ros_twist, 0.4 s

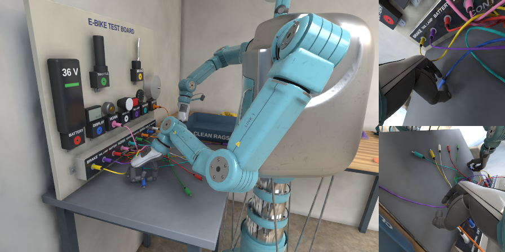R 363 -316 80, 12 -31 -94, 7 95 -31, 12, tips 17 28 106, 17 66 108, 6 43 74. L 453 63 6, -1 3 -100, -93 -37 0, 11, tips 18 -28 107, 17 -66 108, 6 -43 74. Base. Camera 254 706 429, 7 -95 -30, -100 -8 4

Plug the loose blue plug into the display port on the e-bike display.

right_twist: {linear: {x: 0.000, y: 0.000, z: 0.000}, angular: {x: 0.00, y: 0.00, z: 0.00}}
right_gripper: {position: 0.013}
right_thumb: {thumb_x: 0.000, thumb_y: 0.000, thumb_z: 0.000}
right_index: {index_x: 0.000, index_y: 0.000, index_z: 0.000}
right_middle: {middle_x: 0.000, middle_y: 0.000, middle_z: 0.000}
left_twist: {linear: {x: -0.001, y: 0.000, z: -0.003}, angular: {x: 0.00, y: 0.00, z: 0.00}}
left_gripper: {position: 0.007}
left_thumb: {thumb_x: 0.000, thumb_y: -0.009, thumb_z: 0.000}
left_index: {index_x: 0.000, index_y: 0.011, index_z: 0.002}
left_middle: {middle_x: 0.000, middle_y: 0.000, middle_z: 0.000}
cmd_vel: {linear: {x: 0.000, y: 0.000}, angular: {z: 0.000}}
